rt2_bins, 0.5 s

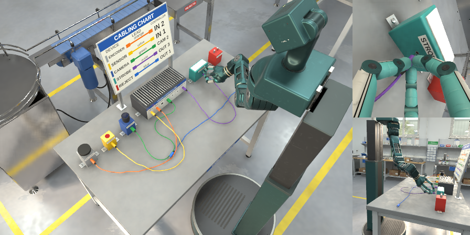R 507 -352 58, 80 -9 -59, 20 -89 40, 5, tips 0 -9 149, 9 5 153, -11 6 151. Base. Camera -76 696 1311, 35 -46 -82, -80 -61 0

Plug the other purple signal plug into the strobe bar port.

0 138 127 129 128 128 128 230 128 128 128 128 128 128 128 128 128 128 128 128
